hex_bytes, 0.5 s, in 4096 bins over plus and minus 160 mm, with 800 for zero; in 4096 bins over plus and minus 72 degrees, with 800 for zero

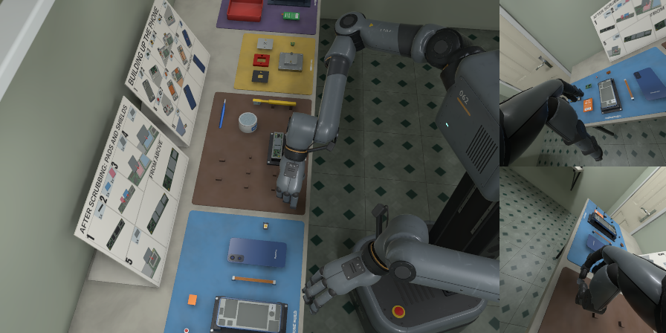R 114 1224 757, -1 100 2, -30 2 -95, 0, tips 17 34 107, 25 56 109, 6 44 65, -13 42 58. L 173 1008 405, 0 100 0, 96 0 28, 96, tips 17 13 122, 29 -106 123, 6 -107 125, -18 -107 121. Camera 2074, 0 82 58, 100 1 0

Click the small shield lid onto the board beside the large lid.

6534927167F9819B32FFF800800800800800800800800800800800800801800800800800800000800800800800800800800800800800800800
